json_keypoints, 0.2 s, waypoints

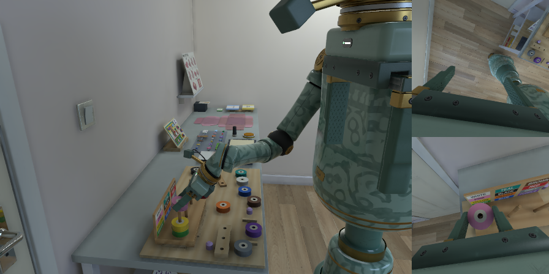R 544 -53 145, 68 -9 -73, -14 -99 0, 52. L 292 449 500, 0 0 -100, 0 -100 0, 110. Base. Camera 441 725 611, 2 -95 -31, -100 -1 -3
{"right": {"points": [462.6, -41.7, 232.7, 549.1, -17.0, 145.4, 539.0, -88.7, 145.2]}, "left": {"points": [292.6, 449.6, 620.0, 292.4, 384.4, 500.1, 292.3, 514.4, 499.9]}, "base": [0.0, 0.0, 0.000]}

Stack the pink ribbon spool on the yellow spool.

{"right": {"points": [483.6, -42.7, 219.7, 553.6, -20.2, 119.7, 545.0, -83.1, 119.6]}, "left": {"points": [291.9, 449.7, 619.1, 291.8, 384.7, 499.1, 291.9, 514.7, 499.1]}}
